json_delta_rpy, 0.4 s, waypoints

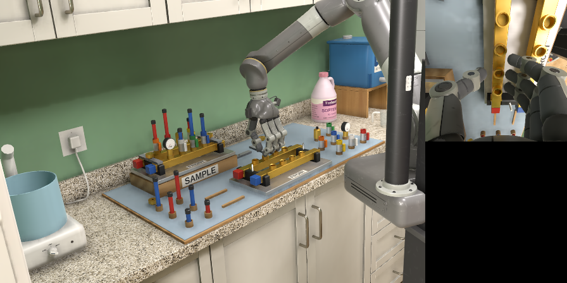R 497 265 984, -4 -5 -100, -90 -42 6, 33, tips 0 -29 176, 30 28 178, 0 27 178, -30 27 178. Camera -887 789 1502, 92 -23 -31, -27 -96 -9

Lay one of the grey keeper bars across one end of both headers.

{"arm": {"position": {"x": 5.8, "y": -1.6, "z": 0.0}, "rotation": {"roll": -0.5, "pitch": -0.3, "yaw": 0.1}, "thumb": {"thumb_x": 0.0, "thumb_y": 0.3, "thumb_z": 0.3}, "index": {"index_x": 0.0, "index_y": 0.1, "index_z": -0.1}, "middle": {"middle_x": 0.0, "middle_y": 0.3, "middle_z": 0.1}, "ring": {"ring_x": 0.0, "ring_y": 0.1, "ring_z": -0.1}}}
